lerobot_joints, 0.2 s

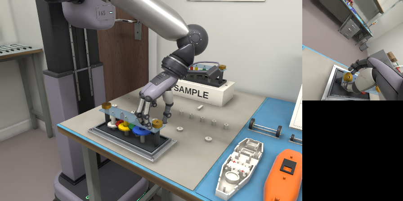R joints 99 24 44 64 99 89 -30, 541 -255 77, 0 0 -100, -43 -90 0, 30, tips 13 18 105, 21 60 105, 5 60 105, -9 34 50. Torso joints 789. Base. Camera 822 -648 342, -55 73 -40, 80 60 0
{"j1.pos": 98.8, "j2.pos": 24.2, "j3.pos": 44.0, "j4.pos": 63.8, "j5.pos": 98.5, "j6.pos": 88.6, "j7.pos": -30.5, "grip.pos": 37, "thumb_x.pos": 12.9, "thumb_y.pos": 17.8, "thumb_z.pos": 104.6, "index_x.pos": 20.6, "index_y.pos": 60.2, "index_z.pos": 105.2, "middle_x.pos": 5.3, "middle_y.pos": 59.9, "middle_z.pos": 104.8, "ring_x.pos": -8.5, "ring_y.pos": 34.4, "ring_z.pos": 50.3, "t1.pos": 789.5, "forward.pos": 0.0, "left.pos": 0.0, "turn_left.pos": 0.0}

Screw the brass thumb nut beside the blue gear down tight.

{"j1.pos": 100.4, "j2.pos": 25.3, "j3.pos": 43.1, "j4.pos": 67.9, "j5.pos": 95.6, "j6.pos": 86.2, "j7.pos": -33.1, "grip.pos": 37, "thumb_x.pos": 13.1, "thumb_y.pos": 18.1, "thumb_z.pos": 104.7, "index_x.pos": 19.6, "index_y.pos": 60.2, "index_z.pos": 105.2, "middle_x.pos": 5.2, "middle_y.pos": 60.2, "middle_z.pos": 104.7, "ring_x.pos": -8.6, "ring_y.pos": 34.0, "ring_z.pos": 54.7, "t1.pos": 789.5, "forward.pos": 0.1, "left.pos": 0.0, "turn_left.pos": 0.0}
